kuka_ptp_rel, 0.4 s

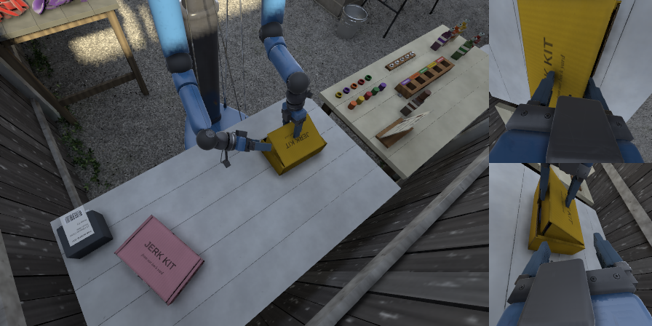R joints 12 3 81 70 -75 -140, 533 -105 135, 41 84 -35, 70 -4 72, 86. L joints -21 11 92 -4 -89 -72, 530 58 110, 25 -2 -97, -97 5 -25, 60. Torso joints 756. Base. Camera 827 -465 893, -32 31 -90, 57 82 8

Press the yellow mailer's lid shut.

R: PTP_REL {A1 2.74, A2 -0.73, A3 0.82, A4 1.20, A5 -2.36, A6 2.56}
R: GRIP(46.2)
L: PTP_REL {A1 -0.47, A2 0.16, A3 -0.01, A4 0.36, A5 -2.60, A6 0.92}
L: GRIP(94.0)
